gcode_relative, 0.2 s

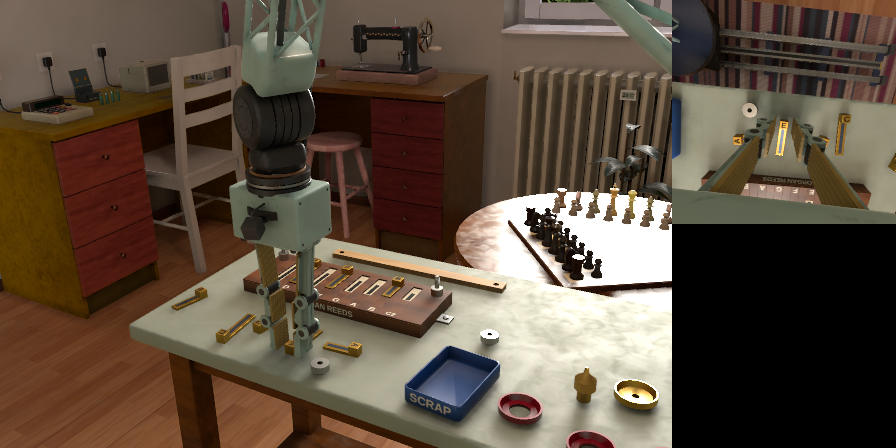R 696 -325 791, 0 0 -100, 100 -3 0, 32. Base. Camera 147 381 1326, 51 -78 -37, -85 -53 -4

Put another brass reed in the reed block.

G91 G1 X0.0 Y0.0 Z0.0 A0.0 B0.0 C0.0 S8.2
